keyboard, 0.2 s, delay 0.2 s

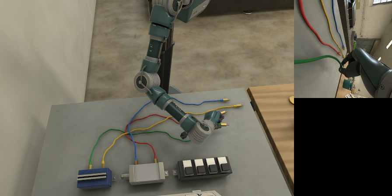R 320 848 370, 72 69 -4, 7 -2 100, 0, tips 14 38 124, 16 59 126, 7 45 63, -10 43 56, -22 42 51. Base. Camera 910, -3 85 53, 100 4 0

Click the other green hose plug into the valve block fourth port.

> a21 s6 e8 thumb 0 -3 2 index -1 3 2
